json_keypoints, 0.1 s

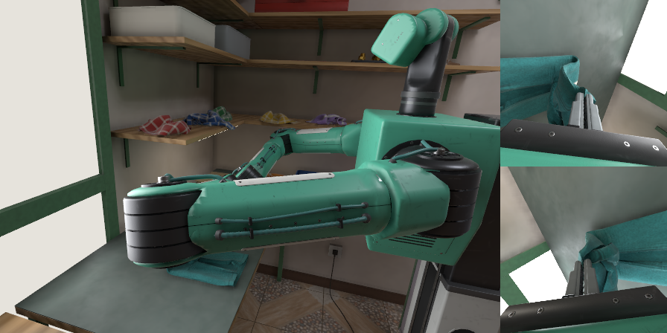R 595 -75 946, 64 0 -76, -75 17 -64, 3. L 599 44 957, 62 -15 -77, 78 0 63, 3. Base. Camera 245 720 1387, 25 -93 -28, -96 -28 5
{"right": {"points": [517.9, -74.8, 1038.1, 603.9, -76.8, 953.8, 586.5, -72.9, 939.0]}, "left": {"points": [524.4, 61.8, 1049.5, 608.1, 44.4, 964.5, 590.4, 44.4, 950.1]}, "base": [0.0, 0.0, 0.000]}

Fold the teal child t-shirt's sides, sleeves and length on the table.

{"right": {"points": [514.2, -76.4, 1036.2, 602.0, -77.0, 953.8, 587.3, -74.0, 940.5]}, "left": {"points": [520.6, 61.8, 1048.3, 607.6, 44.2, 966.5, 588.1, 44.2, 949.8]}, "base": [0.2, 0.0, 0.000]}
